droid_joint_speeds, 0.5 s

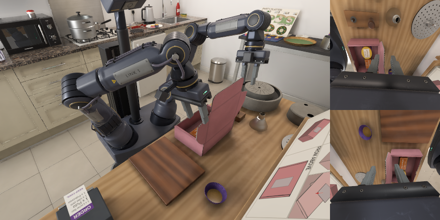R joints -2 30 56 62 -37 96 -49, 474 -38 236, 19 25 -95, -98 -6 -21, 50. L joints 19 9 26 65 -11 96 -87, 455 291 237, 21 -23 -95, 98 6 20, 30. Torso joints 355. Base. Camera 748 -382 586, -63 50 -60, 63 77 -3

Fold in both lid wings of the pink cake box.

[-0.09, 0.25, -0.08, -0.20, 0.10, 0.24, 0.05, 0.73, -0.08, 0.25, -0.02, -0.10, -0.06, 0.24, 0.14, 0.73, 0.000, 0.000, 0.000, 0.000]
